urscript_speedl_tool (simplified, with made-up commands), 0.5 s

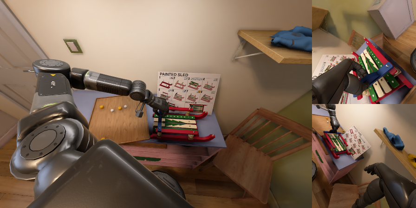R 600 249 91, 0 100 0, -35 0 94, 96, tips 15 -12 123, 21 106 124, 4 106 125, -13 107 122, -28 104 102. L 25 504 361, 1 98 18, -100 0 9, 8, tips 15 -34 124, 23 -58 125, 6 -58 125, -10 -43 55, -22 -42 50. Base. Head 34 49. Camera 659, 0 75 66, 100 0 0

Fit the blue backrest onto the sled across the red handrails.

right: speedl(in_tool([0.000, 0.000, 0.000, 0.00, 0.00, 0.00]), a=5)
right: rq_move(0)
right: set_thumb([0.000, 0.000, 0.000])
right: set_index([0.000, 0.000, 0.000])
right: set_middle([0.000, 0.000, 0.000])
right: set_ring([0.000, 0.000, 0.000])
right: set_little([0.000, 0.000, 0.000])
left: speedl(in_tool([-0.001, -0.001, 0.006, 0.00, 0.00, 0.00]), a=5)
left: rq_move(255)
left: set_thumb([0.000, 0.000, 0.000])
left: set_index([0.000, 0.000, 0.000])
left: set_middle([0.000, 0.000, 0.000])
left: set_ring([0.000, 0.000, 0.000])
left: set_little([0.000, 0.000, 0.000])
set_base([0.000, 0.000, 0.000])
set_head([0.00, 0.00])
